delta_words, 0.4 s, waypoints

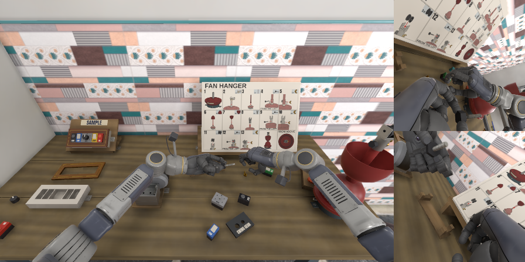R 201 549 498, -25 93 26, -70 -36 61, 7, tips 17 31 107, 18 63 108, 6 44 74, -10 40 66, -21 39 59. L 98 463 419, 88 -4 -47, -45 -37 -81, 5, tips 19 -33 107, 19 -60 108, 6 -45 62, -10 -43 56, -22 -42 51. Base. Head 0 36. Camera 1380, 0 59 81, 100 0 0

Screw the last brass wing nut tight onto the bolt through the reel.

R right 11 down 23 away 18 tipaway 11 ccw 13 tipright 20 open 1t500500500i500500500m500500499r500500500l500500500 L left 1 close 5t501484491i502516490m500501501r500501500l500500500 B500499500 E501503
